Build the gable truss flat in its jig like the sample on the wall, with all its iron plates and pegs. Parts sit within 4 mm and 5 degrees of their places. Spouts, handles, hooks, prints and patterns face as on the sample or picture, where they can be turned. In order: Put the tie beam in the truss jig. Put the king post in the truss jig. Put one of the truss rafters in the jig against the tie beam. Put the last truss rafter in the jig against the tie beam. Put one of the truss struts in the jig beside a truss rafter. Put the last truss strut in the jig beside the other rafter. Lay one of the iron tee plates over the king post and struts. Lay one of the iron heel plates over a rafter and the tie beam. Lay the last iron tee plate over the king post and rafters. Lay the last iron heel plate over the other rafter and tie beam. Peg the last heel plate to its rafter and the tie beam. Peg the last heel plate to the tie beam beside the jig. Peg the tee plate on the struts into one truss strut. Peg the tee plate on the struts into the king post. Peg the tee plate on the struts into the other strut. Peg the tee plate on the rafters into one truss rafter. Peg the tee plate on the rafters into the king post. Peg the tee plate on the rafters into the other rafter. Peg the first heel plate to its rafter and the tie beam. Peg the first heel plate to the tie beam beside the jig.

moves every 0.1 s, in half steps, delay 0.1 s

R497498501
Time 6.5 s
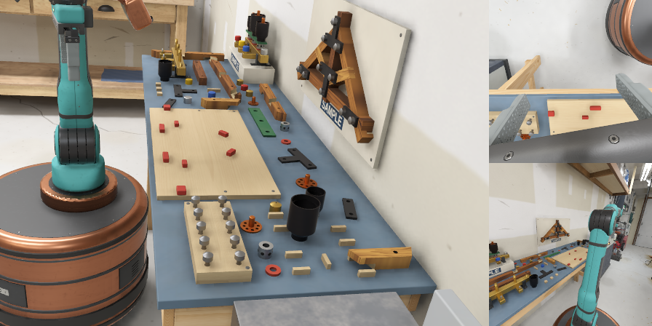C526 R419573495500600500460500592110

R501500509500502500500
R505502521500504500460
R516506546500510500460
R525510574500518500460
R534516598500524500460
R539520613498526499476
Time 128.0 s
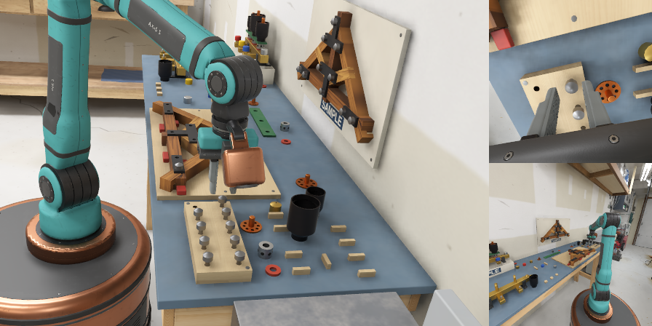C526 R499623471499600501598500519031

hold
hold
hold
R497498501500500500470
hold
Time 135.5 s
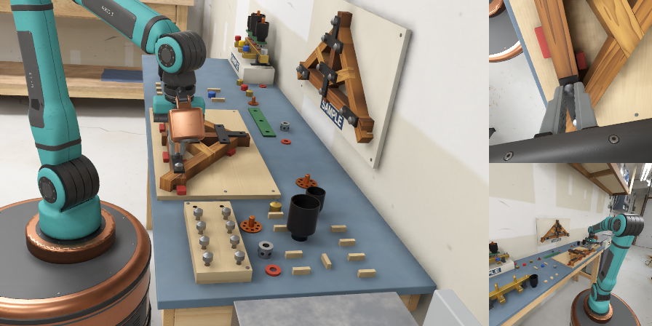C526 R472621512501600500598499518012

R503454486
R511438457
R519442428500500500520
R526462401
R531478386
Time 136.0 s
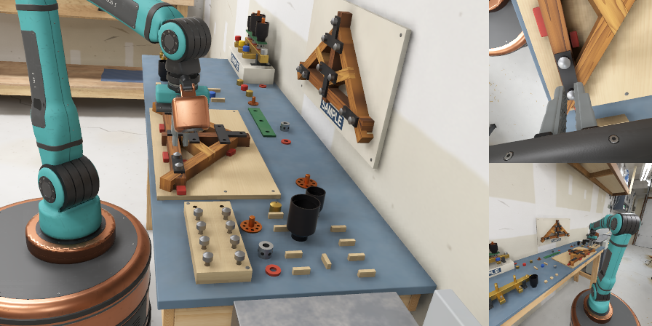C526 R475611501500600500598500518031

R534492378
R534500376
R534506378
R532512382
R531524386
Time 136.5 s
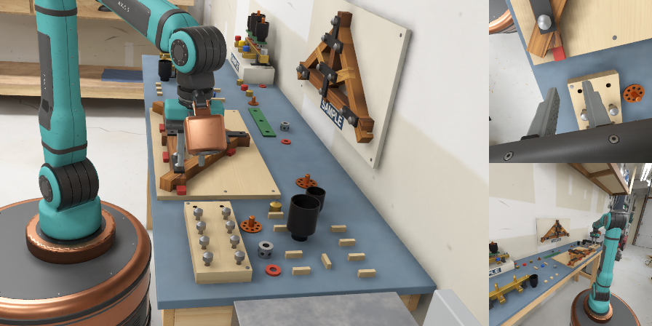C526 R484612474500600501598500519031

R528538395
R521554421
R511560451
R503554480
R499538496
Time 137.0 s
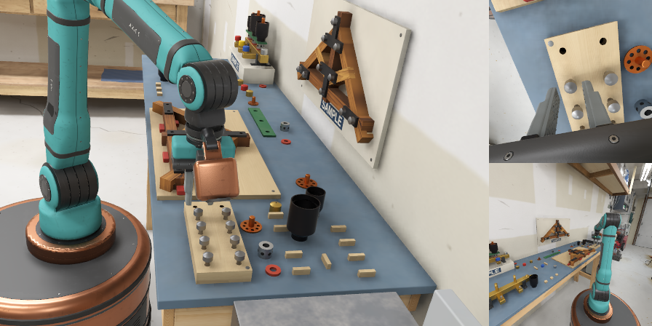C526 R488622457500600501598500519031

R498520499
hold
hold
hold
R497498501500500500470
hold
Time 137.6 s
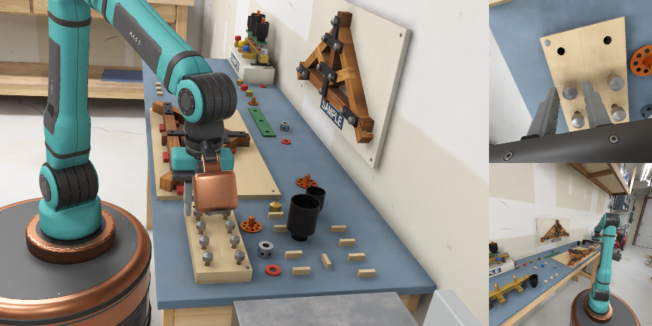C526 R488626457500600500598500518031

hold
hold
R499496502
R499486502
R497472501
R496450505
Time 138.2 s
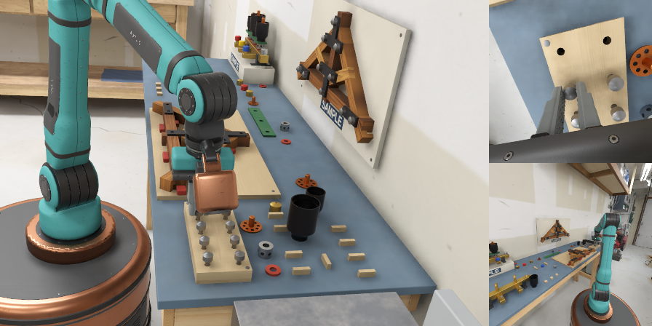C526 R489625457500600500598500519017

R497432516
R495426545
R491432575
R488448602
R485462616
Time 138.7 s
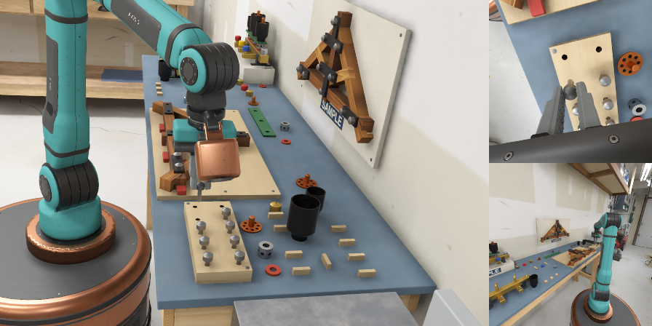C526 R488613464500600500598500519017

R485476624
R485482624
R486488624
R486490624
R486488626
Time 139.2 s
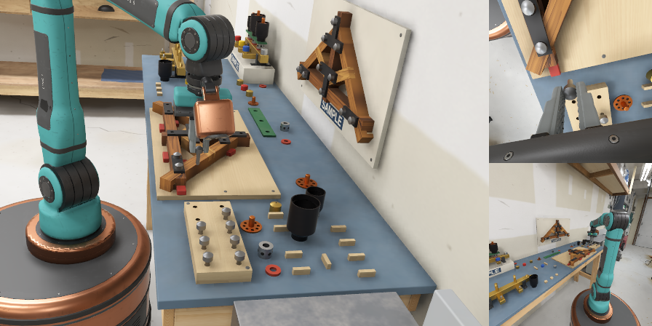C526 R485607493500600500598500518017

R484488626
R484490626
R486492626
R486500624
R488512621
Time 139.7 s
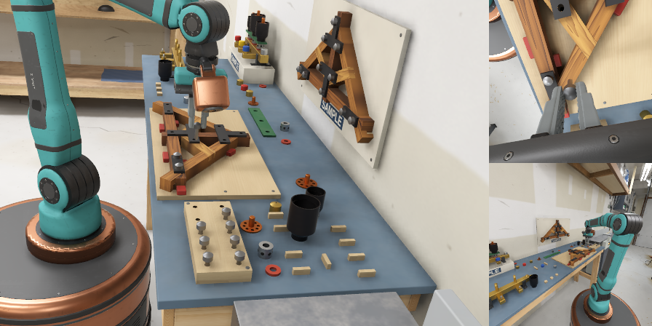C526 R482605519500600499598500518017

R488530602
R492544578
R495546545
R497536520
R496520505
